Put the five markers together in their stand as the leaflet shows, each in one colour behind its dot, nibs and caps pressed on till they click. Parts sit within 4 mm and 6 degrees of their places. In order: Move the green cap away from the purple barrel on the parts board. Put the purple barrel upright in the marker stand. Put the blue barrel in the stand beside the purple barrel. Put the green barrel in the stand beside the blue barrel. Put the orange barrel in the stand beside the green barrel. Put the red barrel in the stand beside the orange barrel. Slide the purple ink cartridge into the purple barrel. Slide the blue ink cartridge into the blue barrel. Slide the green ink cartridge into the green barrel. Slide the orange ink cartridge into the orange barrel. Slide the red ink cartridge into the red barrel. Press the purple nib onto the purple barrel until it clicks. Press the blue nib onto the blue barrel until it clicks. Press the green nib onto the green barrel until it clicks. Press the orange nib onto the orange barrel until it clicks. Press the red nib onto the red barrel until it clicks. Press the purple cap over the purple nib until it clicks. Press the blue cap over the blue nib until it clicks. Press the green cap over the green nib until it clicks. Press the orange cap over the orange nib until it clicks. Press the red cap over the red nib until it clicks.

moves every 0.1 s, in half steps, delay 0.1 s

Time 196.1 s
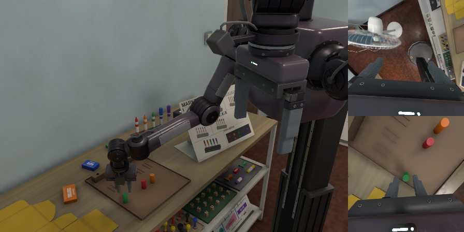C526 R451695485501598520600500497032e531621509 L534559357500600500467500594110e609493370

hold
R501514501
R501528501e491494492
R501534501
R500534503
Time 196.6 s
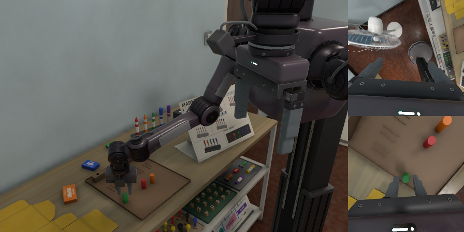C526 R452699485501598521600500497032e530621509 L534559357500600500467500594110e609493370

R501526501
R503514500501500501467
R501504501
R501500501
